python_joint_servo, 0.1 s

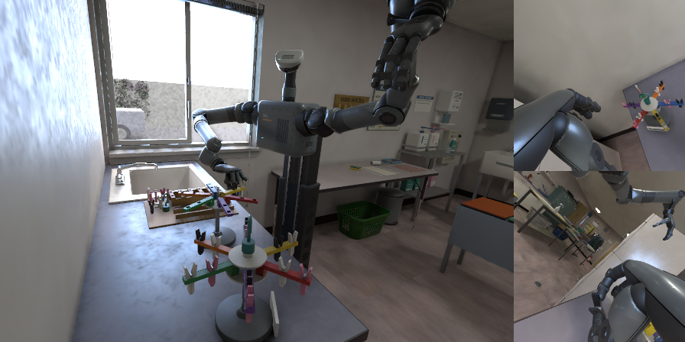R joints 53 68 -75 129 133 -22 -81, 361 22 143, 3 53 -85, -20 84 51, 7, tips 17 29 107, 25 60 109, 6 45 64, -14 42 57. L joints 29 100 18 74 94 -101 -5, 441 606 580, 0 0 -100, -100 0 0, 96, tips 17 13 122, 29 -106 123, 6 -107 125, -18 -107 121. Torso joints 771. Base. Camera 1023 818 535, -67 -69 -28, -73 68 6
right.servo_j([0.918, 1.192, -1.304, 2.256, 2.329, -0.390, -1.409])
right.gripper.move(0.007)
right.move_thumb(0.017, 0.029, 0.107)
right.move_index(0.025, 0.060, 0.109)
right.move_middle(0.006, 0.045, 0.064)
right.move_ring(-0.014, 0.042, 0.057)
left.servo_j([0.513, 1.752, 0.315, 1.293, 1.644, -1.760, -0.095])
left.gripper.move(0.096)
left.move_thumb(0.017, 0.013, 0.122)
left.move_index(0.029, -0.106, 0.123)
left.move_middle(0.006, -0.107, 0.125)
left.move_ring(-0.018, -0.107, 0.121)
torso.move(0.771)
base.move(0.000, 0.000, 0.000)

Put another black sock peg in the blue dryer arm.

right.servo_j([1.064, 1.224, -1.349, 2.220, 2.388, -0.399, -1.100])
right.gripper.move(0.000)
right.move_thumb(0.018, 0.036, 0.104)
right.move_index(0.024, 0.053, 0.105)
right.move_ring(-0.013, 0.042, 0.057)
left.servo_j([0.514, 1.753, 0.312, 1.292, 1.645, -1.759, -0.096])
